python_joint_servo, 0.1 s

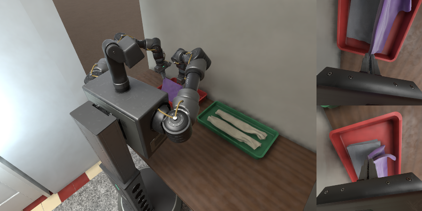R joints 104 -14 -123 62 -63 23 87, 596 38 972, 10 -1 -100, -99 13 -10, 2. L joints 102 29 -115 80 -64 14 -136, 627 259 973, 9 -11 -99, -99 13 -10, 4. Torso joints 771. Base. Camera -264 -495 1755, 52 51 -68, 63 -77 -9
right.servo_j([1.813, -0.251, -2.146, 1.080, -1.092, 0.398, 1.519])
right.gripper.move(0.002)
left.servo_j([1.776, 0.511, -2.008, 1.389, -1.123, 0.239, -2.372])
left.gripper.move(0.004)
torso.move(0.771)
base.move(0.000, 0.000, 0.000)

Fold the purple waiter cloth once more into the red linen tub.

right.servo_j([1.793, -0.266, -2.176, 1.027, -1.075, 0.381, 1.494])
right.gripper.move(0.000)
left.servo_j([1.756, 0.495, -2.011, 1.342, -1.086, 0.220, -2.395])
left.gripper.move(0.000)
